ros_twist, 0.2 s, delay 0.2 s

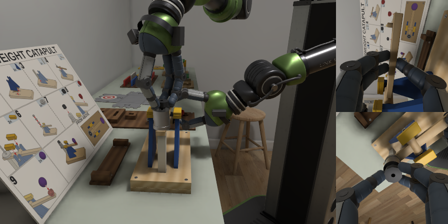R 603 16 941, 0 0 -100, -96 -28 0, 18, tips 0 -18 145, 12 18 146, -12 16 146. L 508 -84 879, 76 -64 -4, -3 2 -100, 5, tips 0 12 145, 12 -10 147, -12 -10 147. Base. Camera 868 399 1069, -56 -77 -31, -81 59 0

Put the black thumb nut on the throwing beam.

right_twist: {linear: {x: -0.001, y: -0.004, z: 0.000}, angular: {x: 0.03, y: 0.02, z: -2.03}}
right_gripper: {position: 0.003}
right_thumb: {thumb_x: 0.000, thumb_y: 0.000, thumb_z: 0.000}
right_index: {index_x: 0.000, index_y: 0.000, index_z: 0.000}
right_middle: {middle_x: 0.000, middle_y: 0.000, middle_z: 0.000}
left_twist: {linear: {x: 0.000, y: 0.000, z: 0.000}, angular: {x: 0.00, y: 0.00, z: 0.00}}
left_gripper: {position: 0.000}
left_thumb: {thumb_x: 0.000, thumb_y: 0.000, thumb_z: 0.000}
left_index: {index_x: 0.000, index_y: 0.000, index_z: 0.000}
left_middle: {middle_x: 0.000, middle_y: 0.000, middle_z: 0.000}
cmd_vel: {linear: {x: 0.000, y: 0.000}, angular: {z: 0.00}}
